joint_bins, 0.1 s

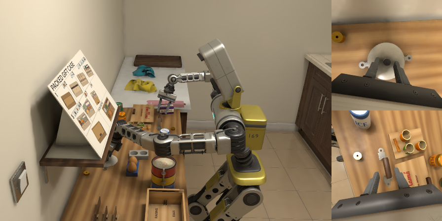R joints 66 100 -70 108 -70 67 -86, 369 -432 90, 28 31 -91, 96 -4 28, 42. L joints 82 3 -87 47 -107 68 30, 635 6 27, 34 -11 -93, -29 -96 0, 40. Torso joints 348. Base. Camera 336 1408 981, 1 -90 -43, -100 -2 3

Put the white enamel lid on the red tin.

128 128 128 128 128 128 128 97 127 127 128 126 128 127 127 92 128 128 128 128
